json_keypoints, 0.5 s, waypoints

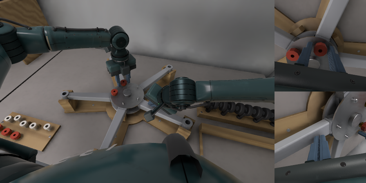R 413 41 102, 37 37 -85, 17 87 45, 2. L 492 189 108, 0 -1 -100, 70 -72 0, 37. Base. Head 15 49. Camera 102 19 524, 63 17 -75, 26 -97 0
{"right": {"points": [367.9, -3.2, 204.4, 410.7, 31.4, 97.2, 414.4, 50.6, 107.2]}, "left": {"points": [492.3, 189.5, 228.2, 512.1, 168.5, 108.3, 472.6, 209.2, 108.0]}, "base": [0.0, 0.0, 0.000], "head": [0.261, 0.857]}

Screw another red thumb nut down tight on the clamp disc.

{"right": {"points": [368.9, -2.6, 189.9, 409.6, 28.3, 80.5, 414.4, 51.6, 92.1]}, "left": {"points": [493.8, 189.6, 226.5, 519.5, 200.9, 106.5, 467.8, 177.8, 106.6]}, "base": [0.0, 0.1, 0.000]}
